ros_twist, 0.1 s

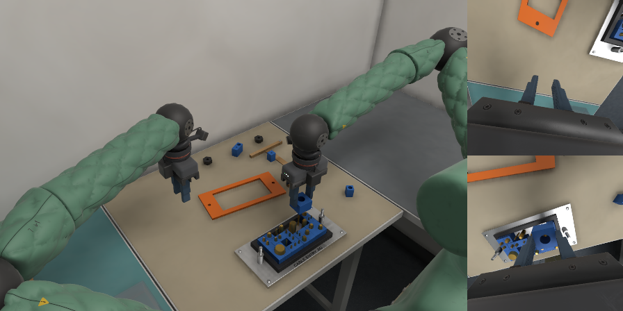R 502 -65 909, 0 -1 -100, -9 -100 1, 41. L 666 195 953, 0 0 -100, -100 0 0, 29. Camera -23 535 1653, 64 -47 -61, -60 -80 -1

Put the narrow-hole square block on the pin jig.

right_twist: {linear: {x: -0.036, y: 0.096, z: -0.036}, angular: {x: 0.00, y: -0.02, z: 0.19}}
right_gripper: {position: 0.031}
left_twist: {linear: {x: 0.001, y: 0.007, z: -0.002}, angular: {x: -0.02, y: 0.00, z: -0.01}}
left_gripper: {position: 0.029}
